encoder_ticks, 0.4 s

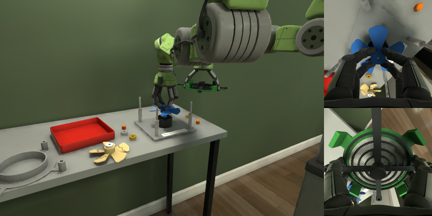R joints 3 -2 78 24 137 124 -87, 556 -225 969, 0 0 -100, -76 -65 0, 126, tips 18 -81 142, 18 81 142, -18 82 142, -18 -81 141. L joints -21 1 68 27 39 -117 86, 528 23 923, 0 0 -100, -91 -42 0, 11, tips 18 14 145, 18 -13 145, -18 -13 145, -18 13 146. Torso joints 794. Base. Camera -171 519 1205, 78 -54 -32, -56 -83 2
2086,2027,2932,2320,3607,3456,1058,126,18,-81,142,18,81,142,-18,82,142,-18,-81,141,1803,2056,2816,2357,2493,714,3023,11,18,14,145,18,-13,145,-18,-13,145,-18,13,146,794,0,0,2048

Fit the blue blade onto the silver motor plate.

2086,2027,2933,2320,3607,3456,1057,126,17,-62,148,19,56,150,-17,58,150,-17,-59,148,1804,2061,2797,2357,2482,735,3011,0,19,9,143,19,-3,140,-17,-3,141,-17,2,141,794,0,0,2048
